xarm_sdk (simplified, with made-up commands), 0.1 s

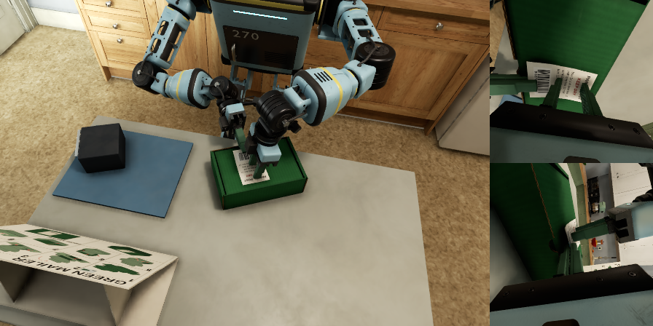R 563 42 977, 84 50 -23, 19 13 97, 0. L 623 84 982, 10 -15 -98, 89 45 2, 36. Base. Camera 1141 138 1714, -58 -9 -81, -21 98 3
right.set_servo_cartesian([563.3, 42.1, 977.2, 103.2, 0.7, 120.8])
right.set_gripper_position(1)
left.set_servo_cartesian([622.7, 84.1, 981.7, 178.7, 10.1, 116.3])
left.set_gripper_position(276)
base.move(0.0, 0.0, 0.0)

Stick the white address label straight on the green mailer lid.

right.set_servo_cartesian([563.5, 42.9, 980.2, 102.6, 0.4, 120.9])
right.set_gripper_position(0)
left.set_servo_cartesian([622.9, 84.9, 975.2, 178.5, 9.9, 116.3])
left.set_gripper_position(275)
base.move(0.2, -0.1, 0.0)
